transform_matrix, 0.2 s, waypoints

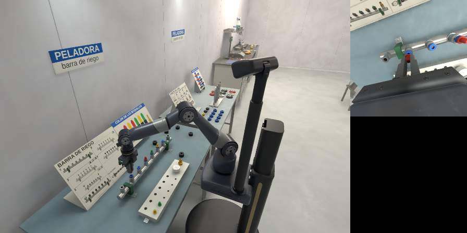R 515 364 151, 0 0 -100, 0 -100 0, 12. Base. Camera -69 985 925, 38 -80 -47, -90 -43 -1
matrix: 1.000 0.001 0.004 0.515 0.001 -1.000 0.004 0.364 0.004 -0.004 -1.000 0.151; gripper: 0.012
base: 0.000 0.000 0.000

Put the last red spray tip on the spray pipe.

matrix: 1.000 0.001 0.004 0.515 0.001 -1.000 0.004 0.364 0.004 -0.004 -1.000 0.139; gripper: 0.008
